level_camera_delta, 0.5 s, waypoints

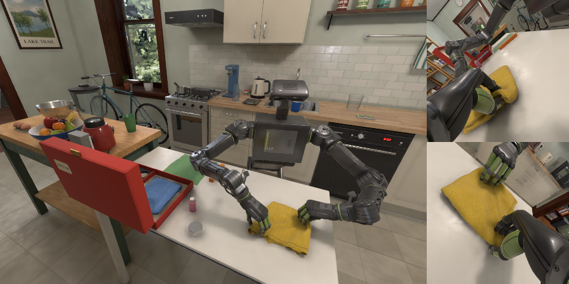R 182 651 546, 3 100 -2, 88 -4 -48, 34, tips 15 22 125, 21 71 126, 4 71 125, -13 71 122, -28 74 109. L 384 644 571, -33 93 18, 81 38 -45, 3, tips 15 -35 124, 21 -52 126, 6 -52 126, -13 -45 120, -28 -49 109. Base. Camera 1469, 0 45 89, 100 -1 0

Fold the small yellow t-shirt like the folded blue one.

R502504499500500500489t500506500i500494500m500496501r500494500l500494500 L500500500500500500497t506458476i496528484m498514492r501503498l500499500 B500500500
